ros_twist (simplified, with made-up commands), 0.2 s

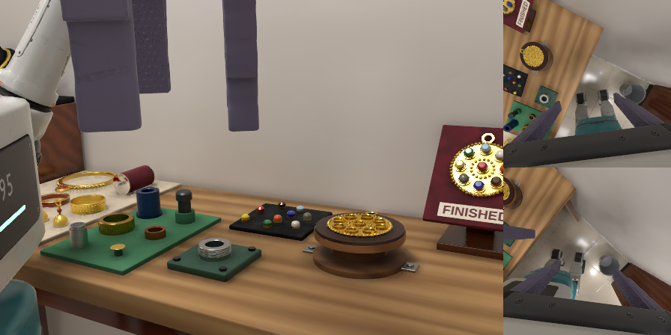R 309 -207 303, 0 0 -100, 0 -100 0, 128. L 372 22 258, 0 0 -100, 0 -100 0, 128. Base. Camera 357 -511 331, 4 97 -24, 100 -5 -3

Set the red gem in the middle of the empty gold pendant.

right_twist: {linear: {x: 0.000, y: 0.000, z: 0.000}, angular: {x: 0.00, y: 0.00, z: 0.00}}
right_gripper: {position: 0.128}
left_twist: {linear: {x: 0.027, y: 0.097, z: -0.030}, angular: {x: 0.00, y: 0.00, z: 0.00}}
left_gripper: {position: 0.119}
cmd_vel: {linear: {x: 0.000, y: 0.000}, angular: {z: 0.00}}
